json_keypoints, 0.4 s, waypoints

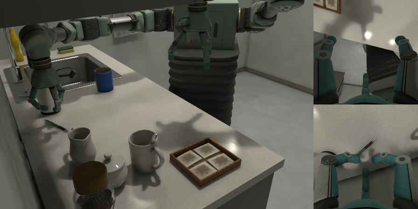R 610 -476 78, 4 4 -100, 99 -10 3, 30, tips 0 -23 133, 20 12 133, -20 12 133. L 453 -10 228, 0 0 -100, 0 -100 0, 142, tips 0 82 147, 71 -41 147, -71 -41 147. Camera 1312 51 505, -86 -20 -47, -21 98 -3
{"right": {"points": [605.7, -481.1, 198.1, 585.0, -474.0, 77.5, 635.0, -478.9, 79.0], "thumb": [0.0, -23.1, 132.8], "index": [20.0, 11.9, 132.6], "middle": [-19.9, 11.7, 132.8]}, "left": {"points": [452.9, -10.7, 348.0, 452.7, -91.5, 227.8, 452.6, 70.6, 228.1], "thumb": [0.0, 82.0, 146.6], "index": [71.1, -41.0, 146.5], "middle": [-71.1, -41.1, 146.5]}}

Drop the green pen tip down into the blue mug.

{"right": {"points": [596.7, -513.8, 176.9, 565.5, -520.5, 58.6, 611.3, -540.7, 58.2], "thumb": [0.0, -23.0, 132.8], "index": [19.6, 11.8, 132.8], "middle": [-20.5, 11.8, 132.7]}, "left": {"points": [452.6, -10.6, 348.0, 452.6, -91.6, 228.0, 452.5, 70.5, 228.1]}}
